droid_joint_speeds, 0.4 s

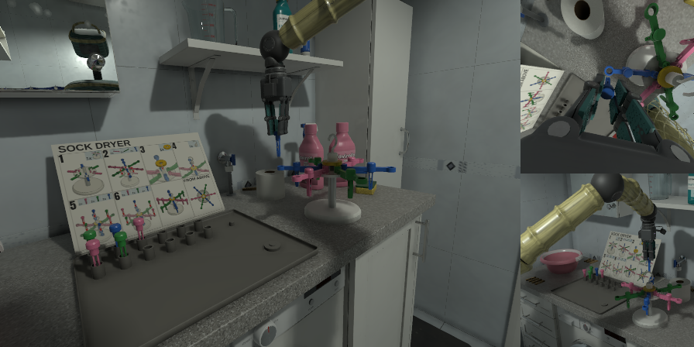R joints 132 31 27 80 135 66 93, 865 -360 269, 1 -1 -100, -96 -27 -1, 20. Torso joints 752. Base. Camera 326 224 307, 71 -66 -22, -69 -72 -5

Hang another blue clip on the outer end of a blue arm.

[-0.05, 0.02, -0.02, -0.01, -0.04, -0.07, -0.01, 1.00, 0.000, 0.000, 0.000, 0.000]
